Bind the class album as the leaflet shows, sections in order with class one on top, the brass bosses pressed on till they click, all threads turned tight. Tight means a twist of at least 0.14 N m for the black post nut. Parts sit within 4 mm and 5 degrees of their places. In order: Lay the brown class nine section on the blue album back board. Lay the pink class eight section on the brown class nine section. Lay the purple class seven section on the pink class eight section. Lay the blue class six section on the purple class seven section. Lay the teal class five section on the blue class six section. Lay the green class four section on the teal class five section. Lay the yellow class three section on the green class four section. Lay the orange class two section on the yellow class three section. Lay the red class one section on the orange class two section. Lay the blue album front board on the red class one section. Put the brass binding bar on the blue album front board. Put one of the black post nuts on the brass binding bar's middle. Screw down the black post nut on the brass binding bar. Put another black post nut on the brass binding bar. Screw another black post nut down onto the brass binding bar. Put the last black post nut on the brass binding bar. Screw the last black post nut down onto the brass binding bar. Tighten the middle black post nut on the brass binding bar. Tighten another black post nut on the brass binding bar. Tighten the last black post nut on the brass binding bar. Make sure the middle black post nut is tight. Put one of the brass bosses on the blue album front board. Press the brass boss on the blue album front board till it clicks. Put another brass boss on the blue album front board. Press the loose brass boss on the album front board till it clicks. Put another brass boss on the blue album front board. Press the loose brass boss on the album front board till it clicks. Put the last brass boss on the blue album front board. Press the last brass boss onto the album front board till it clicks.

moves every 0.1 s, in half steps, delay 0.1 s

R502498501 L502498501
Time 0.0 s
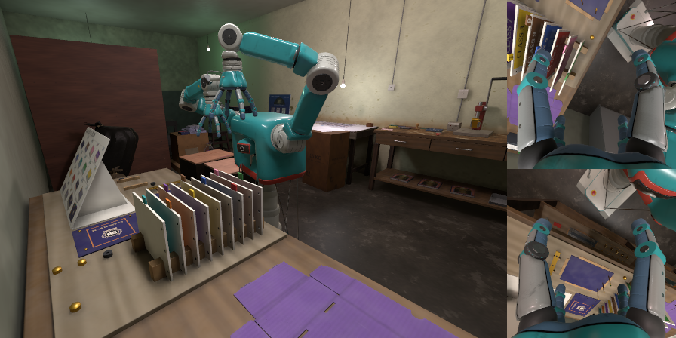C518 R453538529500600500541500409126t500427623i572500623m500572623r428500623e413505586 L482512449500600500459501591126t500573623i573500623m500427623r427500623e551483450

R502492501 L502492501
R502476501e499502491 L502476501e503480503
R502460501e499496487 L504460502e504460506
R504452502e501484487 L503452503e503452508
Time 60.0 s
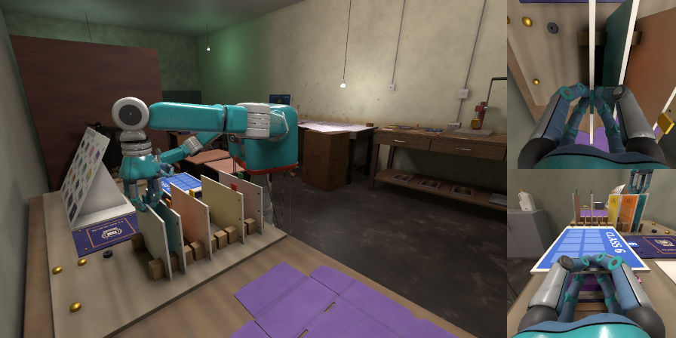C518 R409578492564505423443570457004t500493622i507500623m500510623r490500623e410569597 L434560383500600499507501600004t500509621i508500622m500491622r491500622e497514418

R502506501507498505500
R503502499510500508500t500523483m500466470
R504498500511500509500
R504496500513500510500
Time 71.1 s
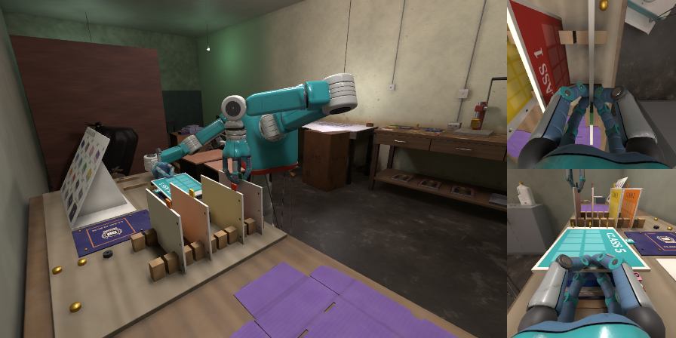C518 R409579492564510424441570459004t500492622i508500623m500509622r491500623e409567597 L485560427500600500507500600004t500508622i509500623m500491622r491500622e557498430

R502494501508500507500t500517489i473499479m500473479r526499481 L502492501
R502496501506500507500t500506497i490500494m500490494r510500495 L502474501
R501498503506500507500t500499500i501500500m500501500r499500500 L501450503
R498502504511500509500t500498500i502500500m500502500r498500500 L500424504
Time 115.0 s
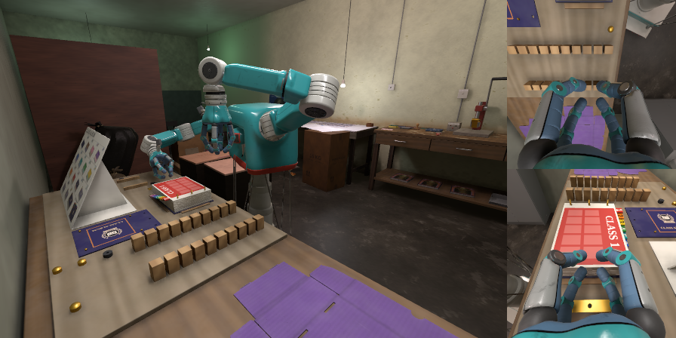C518 R405574497557543430425562477027t500481623i518500623m500521623r481500623e398549603 L472536428500600500507500600024t500519623i519500623m500481623r481500623e542499423

R481428525m500499500
R485434520t500499500
R490450515
R497472507
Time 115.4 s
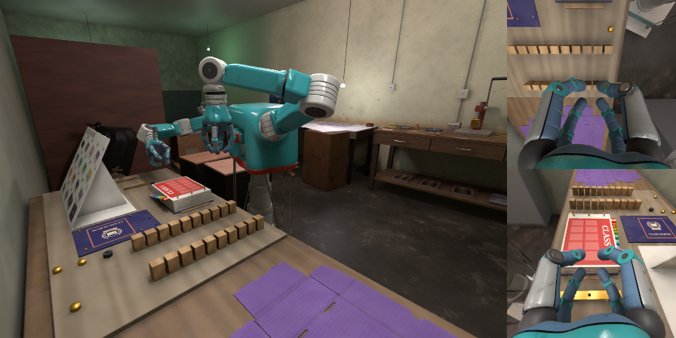C518 R401561501557543430425562477028t500480623i520500623m500521623r479500623e396543607 L472536428500600500507500600024t500519623i519500623m500481623r481500623e542499423

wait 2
R500498500
Lr499500500
Lt500508503i511500503m500492503r489500503
Lt500524505i537500504m500475505r462500504
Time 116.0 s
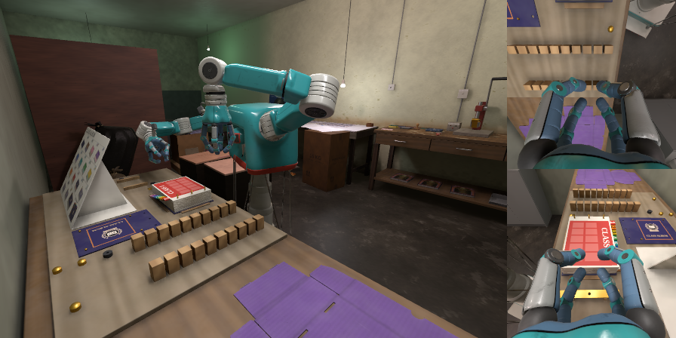C518 R401559502557543430425562477029t500479623i520500623m500521623r479500623e395541608 L472536428500600500507500600024t500519623i519500624m500481623r481500623e542499423

Lt500541503i558500496m500458503r442500496
Lt500541498i557500487m500455497r443500488
Lt500530495i543500482m500468495r461500486
Li524500486r481500490
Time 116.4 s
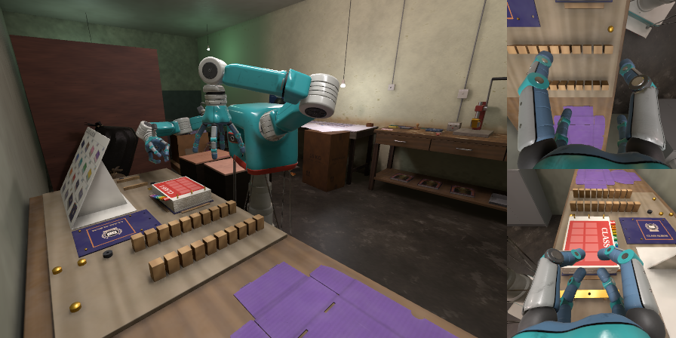C518 R401559502557543430425562477029t500479623i520500623m500521623r479500623e395541608 L472536428500600500507500600111t500562626i577500621m500438627r422500621e542499423

Li513500491r489500492
Lt500502499i506500495r493500494
L500498500t500496500m500503500r493500494
L494502500500496500500t500488500m500512500
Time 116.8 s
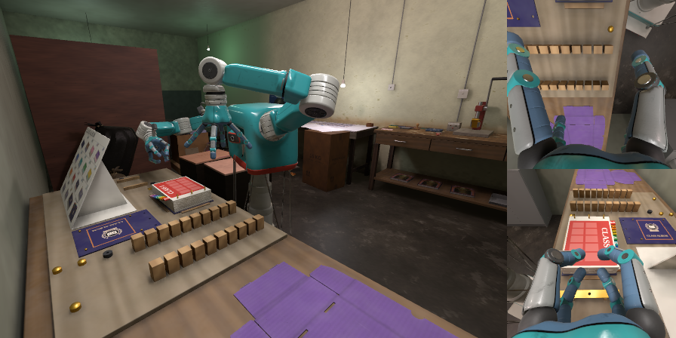C518 R401559502557543430425562477029t500479623i520500623m500521623r479500623e395541608 L472536428500600500507500600126t500572623i596500609m500428624r407500611e542499423

L488508497500490500500t500488500
L478514495500486500500t500491499m500510499
L473520493500482500500t500494499m500509499
L464524492500480500500t500495500m500510500
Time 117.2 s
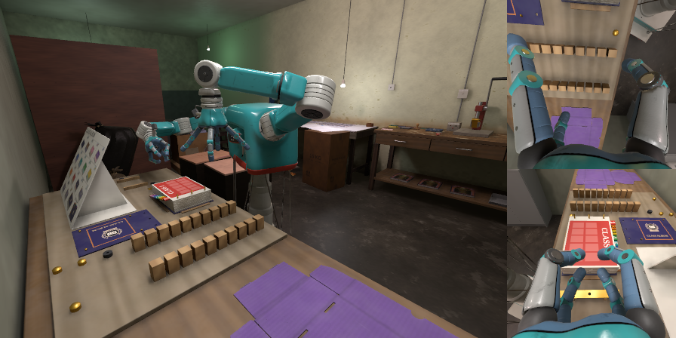C518 R401559502557543430425562477029t500479623i520500623m500521623r479500623e395541608 L468539428500600500499500600103t500558623i594500611m500442624r404500608e539500421

L461526490500476500500t500495500m500511500
L461528490500474500500t500494500m500512500
L461528490499474502500t500493500m500511497
L458528492499476502500t500492500m500512493
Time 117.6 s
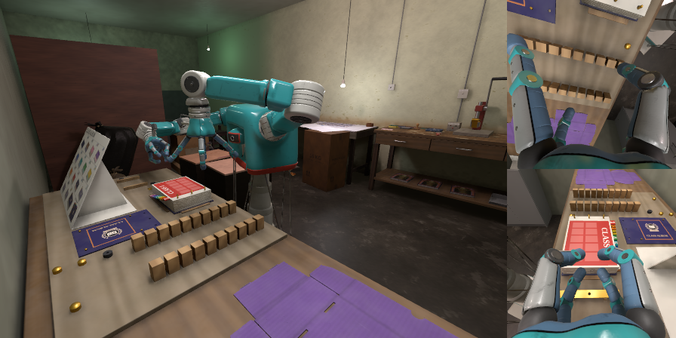C518 R401559502557543430425562477029t500479623i520500623m500521623r479500623e395541608 L459545425501600500481500598083t500551623i594500611m500455623r404500608e531503419

L458528492500476500500t500492500m500512489
L458528492500474500500t500493498m500511491e464510494
L459526490499474502500t500492494m500511494
L459526490499476502500t500490492m500511498
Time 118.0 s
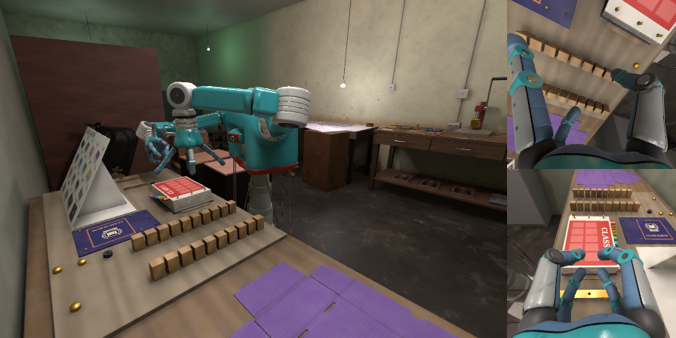C518 R401559502557543430425562477029t500479623i520500623m500521623r479500623e395541608 L450552423501600500463500593058t500541622i594500611m500470613r404500608e522506417

L460528492500476500500t500488490m500512499
L458528492500474500500t500490493m500510499
L459528490500474500500t500492496m500505499
L461528490499474502500t500495499m500504500
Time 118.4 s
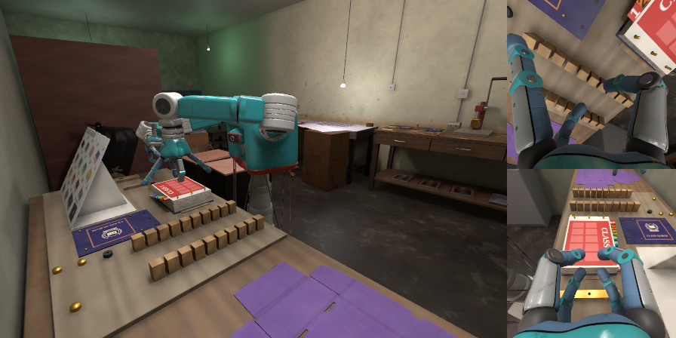C518 R401559502557543430425562477029t500479623i520500623m500521623r479500623e395541608 L441558421501600500446500584032t500528612i594500611m500482611r404500608e514509416

L460526492499476502500t500495500
L458526492500476500500t500496500
L459528490500474500500t500494500
L459528490500474500500t500495500
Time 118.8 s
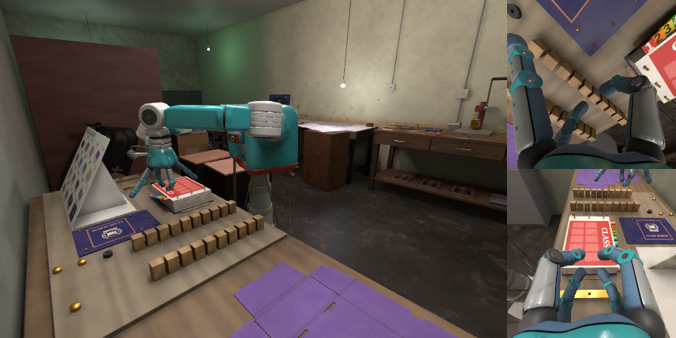C518 R401559502557543430425562477029t500479623i520500623m500521623r479500623e395541608 L431565419501600500431500573024t500522611i594500611m500485611r404500608e505513416

L461528490499474502500t500495500
L458528492499476502500t500500499m500502499
L458528492500476500500t500497497i501500499m500506496r503500502
L458526492500474500500t500499499i502500498m500502499r500500501
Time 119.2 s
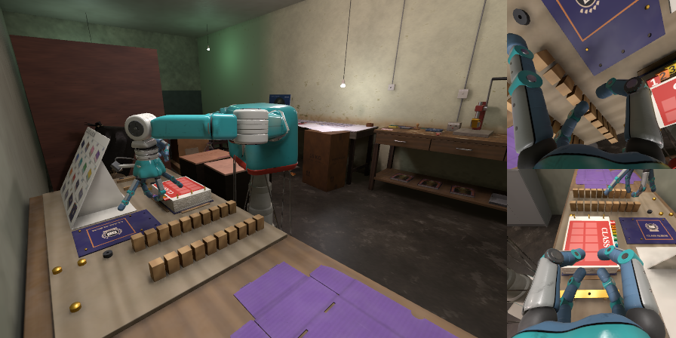C518 R401559502557543430425562477029t500479623i520500623m500521623r479500623e395541608 L422572417500600500419500559018t500517611i594500611m500486611r404500608e496518418

L461526490499476502500t500496499i501500499m500504498r502500502
L466524493499478502500t500495498i498500502m500506496r504500503
L473524493500480500500t500500502i503500497m500496502r499500499
L481524494498486499500i503500497
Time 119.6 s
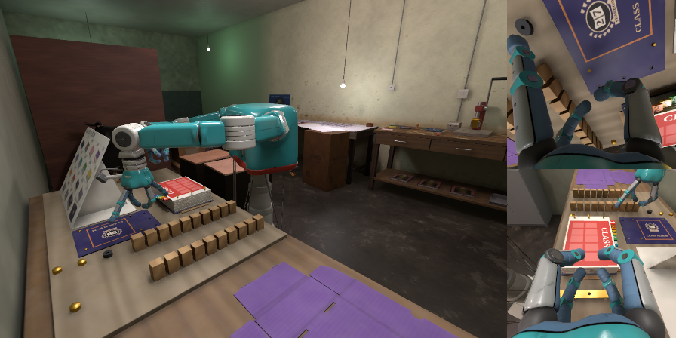C518 R401559502557543430425562477029t500479623i520500623m500521623r479500623e395541608 L414578415500600500410500543008t500513608i592500612m500491607r407500611e487522420

L488524497498490499500i504500496
L496520500499494502500
L500512500499496502500
L502506501
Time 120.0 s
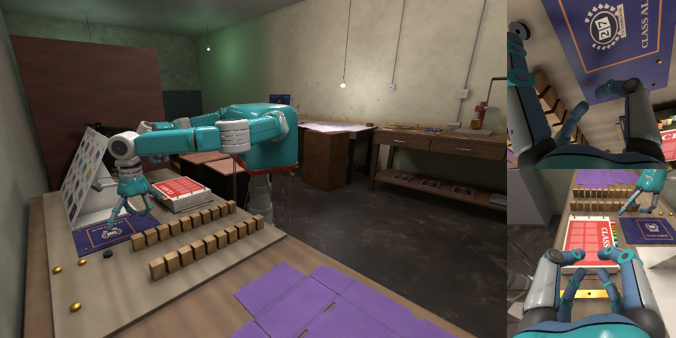C518 R401559502557543430425562477029t500479623i520500623m500521623r479500623e395541608 L412583414500600499407500537017t500515611i596500608m500485611r404500609e483525422

L502500501
hold
hold
hold
L505508498
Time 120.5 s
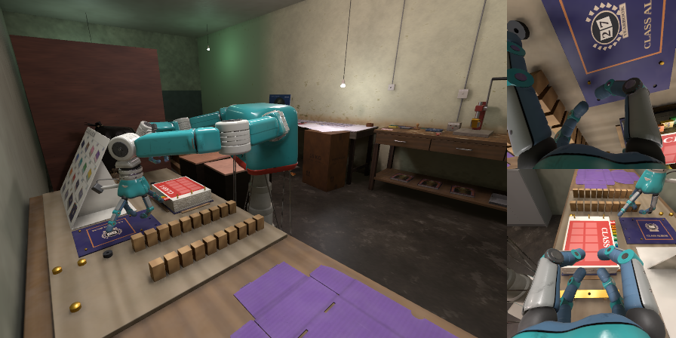C518 R401559502557543430425562477029t500479623i520500623m500521623r479500623e395541608 L412584414500600499407501537017t500515611i596500608m500485611r404500609e484525422

L507522494
L506530496
L503532499
L502532501
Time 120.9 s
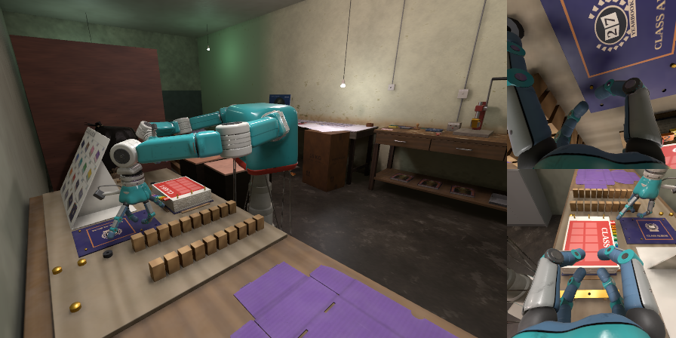C518 R401559502557543430425562477029t500479623i520500623m500521623r479500623e395541608 L412589413500600499407501537017t500515611i596500608m500485611r404500609e484527422

L502524501
L502516501
L502506501
L502500501
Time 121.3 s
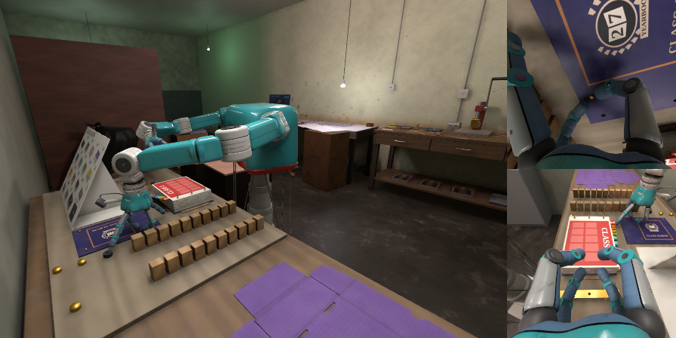C518 R401559502557543430425562477029t500479623i520500623m500521623r479500623e395541608 L412594413500600499407501537017t500515611i596500608m500485611r404500609e484530422

L502498501
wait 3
L502498501
L502500501
L502502501
L502502501
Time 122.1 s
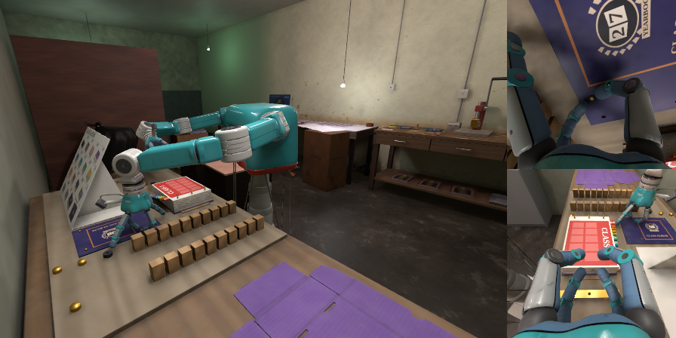C518 R401559502557543430425562477029t500479623i520500623m500521623r479500623e395541608 L412595413500600499407501537017t500515611i596500608m500485611r404500609e484530422

L502502501
L502502501t500496500m500504500
Lt500495500
L502502501m500504500
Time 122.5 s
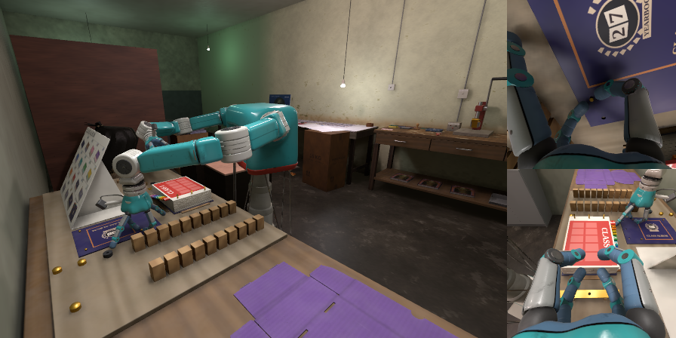C518 R401559502557543430425562477029t500479623i520500623m500521623r479500623e395541608 L412595413500600499407500537013t500513611i596500608m500486611r404500609e484530422

Lt500496500m500504500
L502502501t500496501m500504501
Lt500496501m500504501
Lm500504501
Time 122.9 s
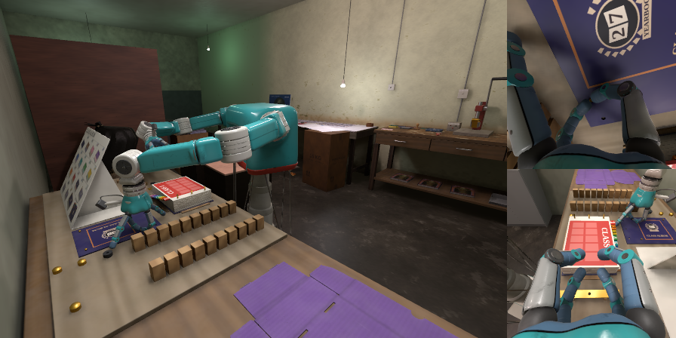C518 R401559502557543430425562477029t500479623i520500623m500521623r479500623e395541608 L412595413500600499407500537003t500508611i596500608m500491611r404500609e483530422

L503504499t500498498i499500501m500504497
Lt500497497i498500502m500505496r502500502
Lt500496497m500506496
L502502501t500496498i497500503r503500503
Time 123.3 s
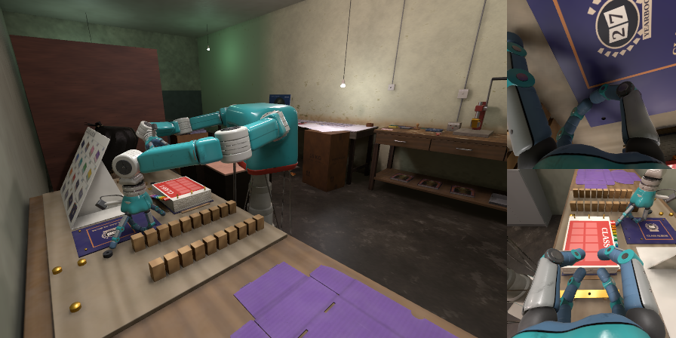C518 R401559502557543430425562477029t500479623i520500623m500521623r479500623e395541608 L412596413500600499407500537001t500507610i595500609m500492610r405500609e483531422

Li496500503r504500503
hold
hold
hold
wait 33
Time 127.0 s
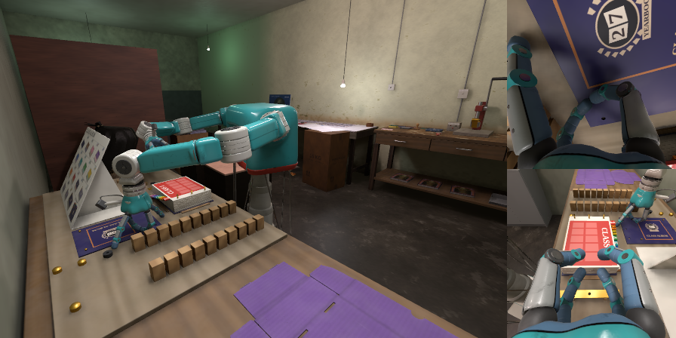C518 R401559502557543430425562477029t500479623i520500623m500521623r479500623e395541608 L412596413500600499407500537001t500507610i591500612m500492610r409500613e483530422

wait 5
L503498499
L503494499
L502490501
L502484501501500503500
L502480501501500507500i499500501r501500501
L504476502502500512500t500495497m500507495
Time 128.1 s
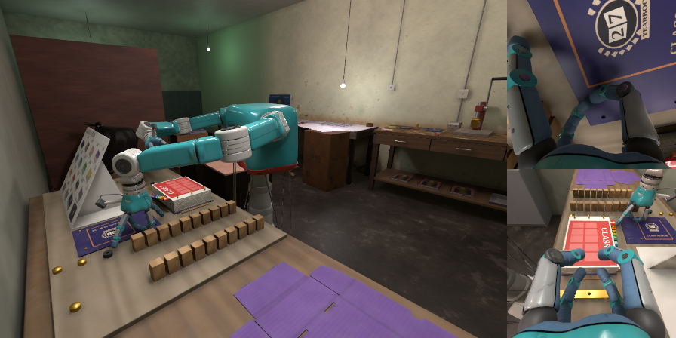C518 R401559502557543430425562477029t500479623i520500623m500521623r479500623e395541608 L412594413500600499407500537001t500507611i591500612m500492611r409500613e484530422

L504474500503500514500t500495496i498500502m500508494r502500502
L504472500503500514500
L504472500503500514500t500493495i497500502m500509494r502500502
L503472499504500517500t500492494m500510493
